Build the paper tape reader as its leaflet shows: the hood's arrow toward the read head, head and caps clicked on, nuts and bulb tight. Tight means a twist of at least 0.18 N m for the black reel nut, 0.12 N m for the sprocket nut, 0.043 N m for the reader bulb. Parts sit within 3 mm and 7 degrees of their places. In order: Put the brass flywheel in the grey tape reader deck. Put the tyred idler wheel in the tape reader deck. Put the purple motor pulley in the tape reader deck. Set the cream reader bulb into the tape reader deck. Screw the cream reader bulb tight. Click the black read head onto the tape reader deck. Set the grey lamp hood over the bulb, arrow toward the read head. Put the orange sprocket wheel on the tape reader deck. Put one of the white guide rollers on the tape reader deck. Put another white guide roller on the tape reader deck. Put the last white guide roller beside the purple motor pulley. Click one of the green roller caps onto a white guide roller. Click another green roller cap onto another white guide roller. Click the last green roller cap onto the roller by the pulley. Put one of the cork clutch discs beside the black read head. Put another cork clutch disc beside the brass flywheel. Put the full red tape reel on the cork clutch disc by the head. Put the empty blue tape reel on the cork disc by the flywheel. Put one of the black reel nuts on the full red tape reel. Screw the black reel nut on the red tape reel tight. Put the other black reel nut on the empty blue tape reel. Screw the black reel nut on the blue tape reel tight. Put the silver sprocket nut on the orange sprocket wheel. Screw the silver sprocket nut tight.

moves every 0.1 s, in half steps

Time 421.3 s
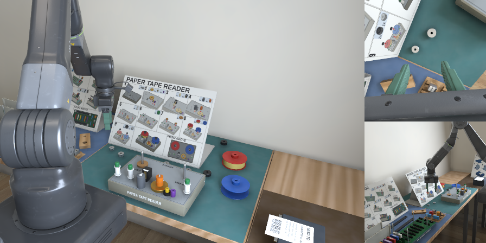C526 R429628506501600500506500400054e421494452

R412506585502568501500
R423512590501564503500
R436520595501558503500
R459532596501546503500
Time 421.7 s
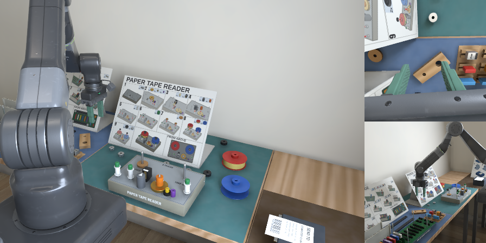C526 R415631524500600500466500406054e412505461

R487542592501532503500
R510546582502518501500
R520544573502510501500
R524540564
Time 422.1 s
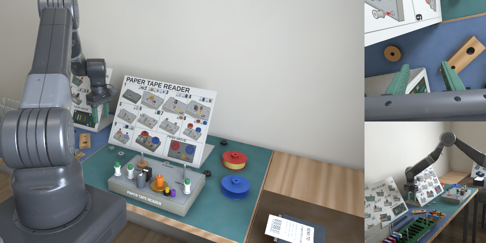C526 R415642544499600500450499413054e412521473

R526540553502498501500
R528536543503490499500
R527532535501480498500
R526530527499472497500
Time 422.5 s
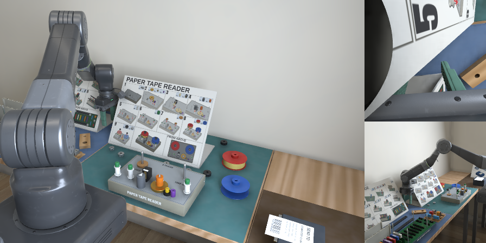C526 R421650553500600499460499408054e414534479

R525528523500464496500
R524522516500462496500
R521518513500466496500
R514512508501476498500
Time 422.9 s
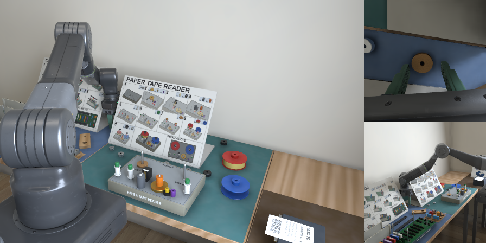C526 R426655557503600499484500401054e416542482

R506504502501488498500
R503498499
hold
hold
R500504500500492500500
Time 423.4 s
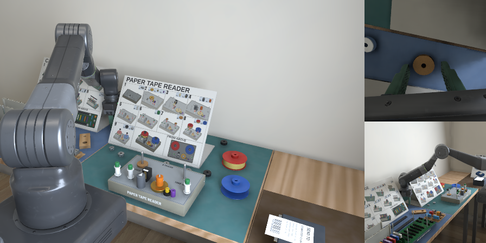C526 R426656558504600499487500401054e416543482

R499512502500486500500
R500516500502486501500
R503514499502490501500
R503508499500494500500
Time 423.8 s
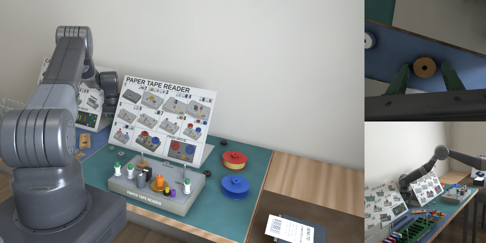C526 R426658558504600500496500400054e416546483

hold
hold
R500496496500500500460
R500496496500500500460
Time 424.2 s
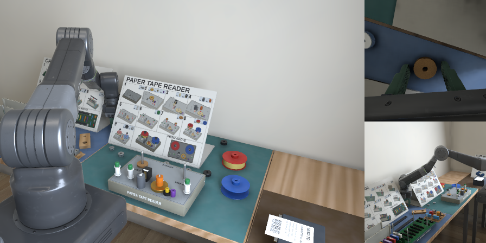C526 R426659558504600500497500400054e416546483

R501498498500500500460
hold
R501498498502500501461
hold
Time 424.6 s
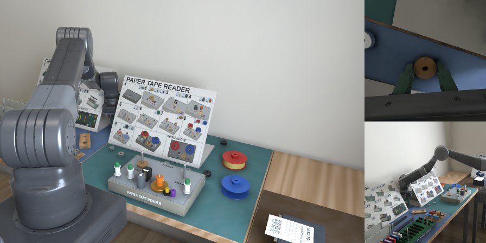C526 R426659558504600500498500400039e416546483

hold
hold
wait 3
R500484496499512502500
R497470492499526502500
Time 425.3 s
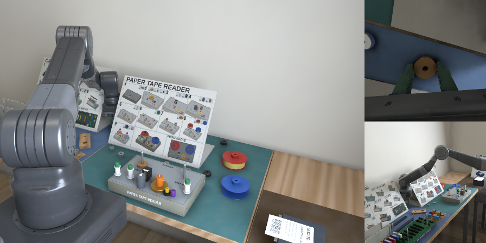C526 R426657558503600500491500400039e416545483

R488464487501538503500
R478466480500544504500
R474464473502544505500
R472462467502540505500
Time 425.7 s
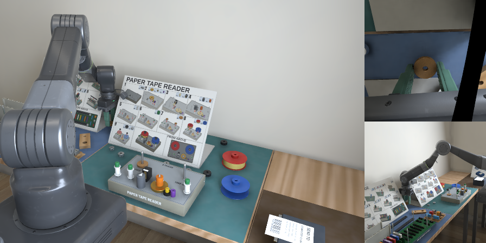C526 R421650554500600500461500408039e415537480

R471458458500530504500
R472456452499520502500
R472454441
R472452431500498500500
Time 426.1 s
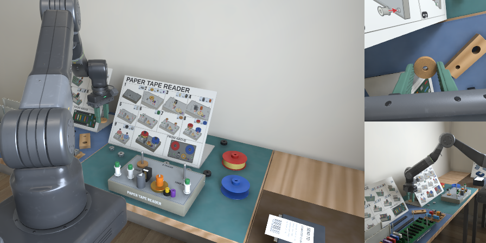C526 R415641543499600501450500413039e412523474

R475448423500494500500
R478448416498494499500
R494452407499494497500
R515458403499494497500
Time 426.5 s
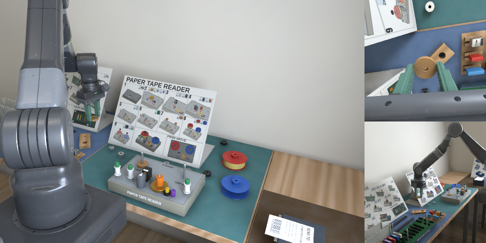C526 R412631524500600501454501411039e410506462

R543468403498494499500
R565478408498494499500
R574484411498496499500
R576486412498496499500
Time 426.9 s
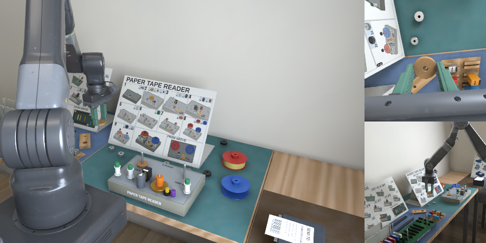C526 R425626505500600500458500409039e416494452

R578486413499496497500
R581488416499496497500
R584490419498496499500
R586492425498496499500
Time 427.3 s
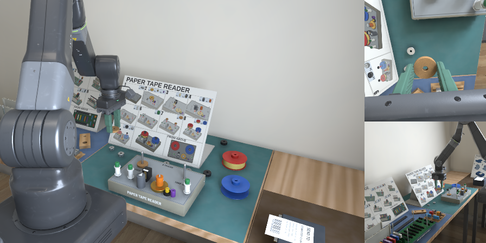C526 R442624487501600499461500408039e426486444

R590494431499496497500
R593496436
R595500441501498498500
R595502445501498498500
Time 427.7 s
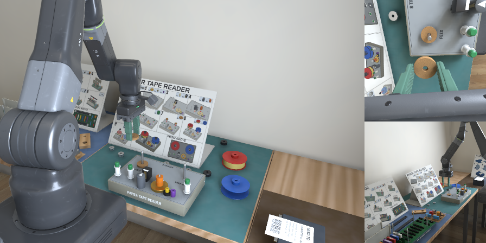C526 R460624476502600499462500407039e437483439

R594502447499496497500
R591502450
R588502451
R588502451498498499500
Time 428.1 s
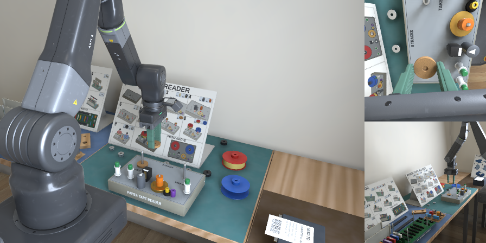C526 R480625465502600499464500407039e450483436

R588502453
R584504456499498497500
R577510460
R566518464501498498500
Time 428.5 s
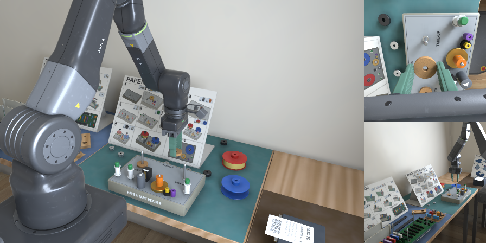C526 R500626454503600499466500406039e462485432

R550522473
R533520483
R514514491
R503508497
